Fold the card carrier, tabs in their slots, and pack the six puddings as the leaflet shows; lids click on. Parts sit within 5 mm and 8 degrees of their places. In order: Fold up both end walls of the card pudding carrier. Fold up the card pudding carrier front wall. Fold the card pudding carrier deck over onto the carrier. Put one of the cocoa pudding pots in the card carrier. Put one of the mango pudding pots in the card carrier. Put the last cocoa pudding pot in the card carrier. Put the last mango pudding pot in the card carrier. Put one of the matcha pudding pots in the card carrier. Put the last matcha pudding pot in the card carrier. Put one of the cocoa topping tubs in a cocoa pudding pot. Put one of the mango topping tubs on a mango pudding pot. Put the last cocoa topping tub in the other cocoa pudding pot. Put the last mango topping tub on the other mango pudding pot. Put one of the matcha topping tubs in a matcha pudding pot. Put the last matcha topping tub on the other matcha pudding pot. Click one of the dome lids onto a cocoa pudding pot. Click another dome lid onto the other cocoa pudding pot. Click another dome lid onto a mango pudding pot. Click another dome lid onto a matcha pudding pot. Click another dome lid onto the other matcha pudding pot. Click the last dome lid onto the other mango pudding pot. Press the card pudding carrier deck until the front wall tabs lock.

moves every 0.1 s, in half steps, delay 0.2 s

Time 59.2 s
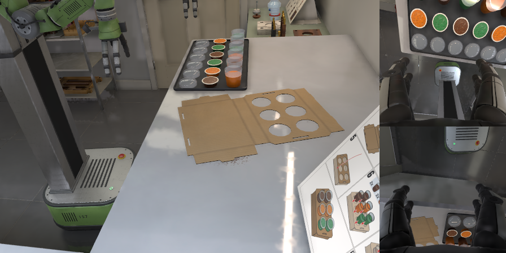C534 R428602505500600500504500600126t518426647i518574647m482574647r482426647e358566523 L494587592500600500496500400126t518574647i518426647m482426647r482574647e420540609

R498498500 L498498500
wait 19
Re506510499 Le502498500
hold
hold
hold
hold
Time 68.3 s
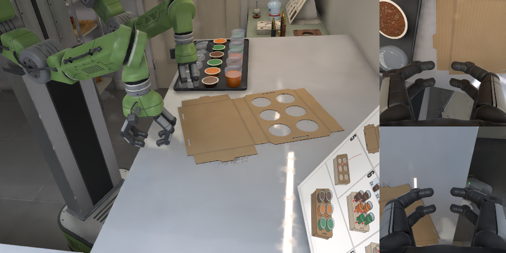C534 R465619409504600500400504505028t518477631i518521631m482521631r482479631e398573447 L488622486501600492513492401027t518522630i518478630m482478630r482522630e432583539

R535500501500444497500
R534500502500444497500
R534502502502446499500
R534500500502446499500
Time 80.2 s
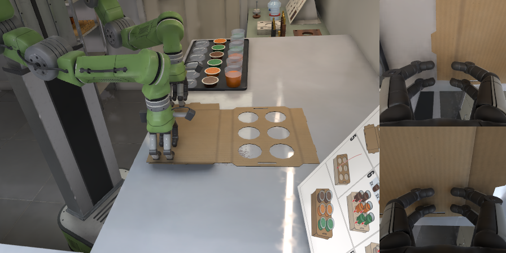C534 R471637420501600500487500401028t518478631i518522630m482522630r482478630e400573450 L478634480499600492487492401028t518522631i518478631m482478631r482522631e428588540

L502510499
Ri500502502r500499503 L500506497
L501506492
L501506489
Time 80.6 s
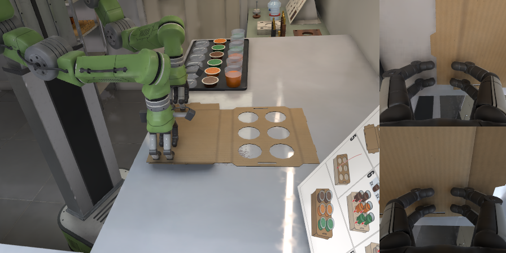C534 R471637420501600500487500401028t518478631i518522631m482522630r482478630e400573450 L479637480499600492487492401028t518522631i518478630m482478630r482522631e428589540

L500506487m500500501
L498506489
hold
L498504494
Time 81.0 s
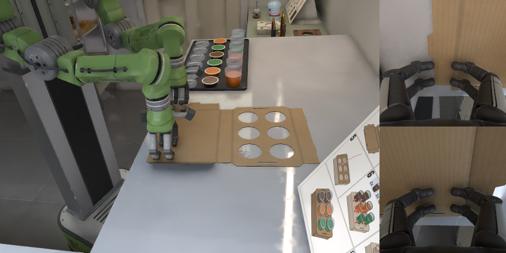C534 R471637420500600500487500401028t518478631i518522631m482522631r482478631e400573450 L479637479500600492488492401028t518522631i518478630m482478630r482522631e429589539

L498504494i500502501m500502501
Rm500502502 L498500494i500503501m500503501
Ri500502501 L499496493
L499494493i500504499m500504500
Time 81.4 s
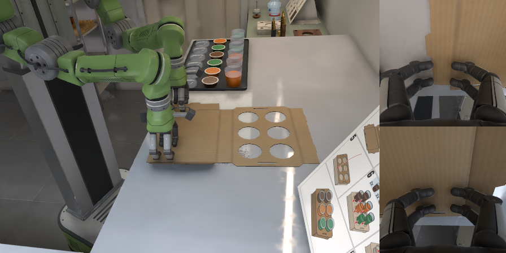C534 R471637420500600499487499401028t518478631i518522631m482522631r482478631e400573450 L479637478500600492487492401030t518522631i518476631m482476631r482522631e429589539

L499492493i500505498m500505499
Rr500498502 L498488491i500506498m500506498
Rt500498500 L498486491i500507497m500507498
L498486489m500508497
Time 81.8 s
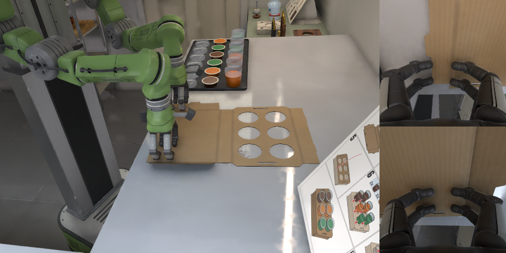C534 R471637420500600500487500401028t518479631i518522631m482522631r482479631e400573450 L479635478499600492487492401031t518522631i518475633m482475633r482522631e429588539

Rm500501502 L498486486i500508496
Rr500497503 L497484481i500509496m500509496
Rt500499501 L496484480i500509495
L497486479i500510495m500510495
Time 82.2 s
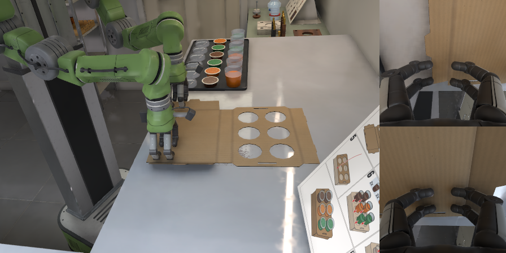C534 R471637420500600499487499401029t518477630i518522630m482523630r482479630e400573450 L478633477499600492487492401031t518522631i518475633m482475633r482522631e430588538

Rr500496503 L496490477m500510496
L496492474i500509497
L496496474i500506499
Rt500500501r500496503 L495498476m500503501
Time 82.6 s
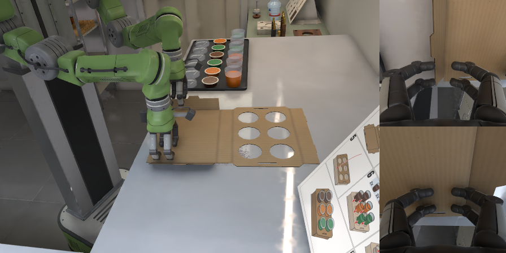C534 R471637420501600499487499401030t518477631i518523631m482523630r482479630e400573450 L478629474500600492487492401025t518522631i518481628m482481628r482522631e431586536

Rr500496503 L496498477i500500502m500500502
L497498481i500498502m500498503
Rm500500503 L500500487i500497503m500497503
Rt500501501r500495503 L499496493i500496503m500496503
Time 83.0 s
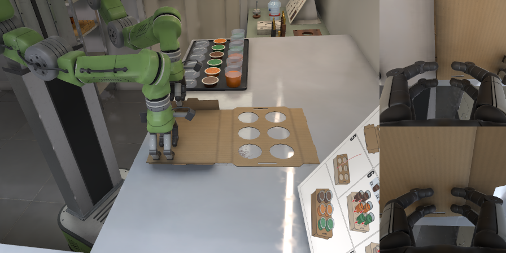C534 R471637420501600500487500401029t518477631i518522630m482522630r482479630e400573450 L477628469499600492487492401021t518522631i518484628m482484628r482522631e433586533

L500490497504500499500i500495502m500496502
R497508500 L502486509507500499500i500495502m500496502
R499490498t500501501 L504484523507500499500i500497500m500497500
R499468496i500501501m500501502 L504484536507500499500
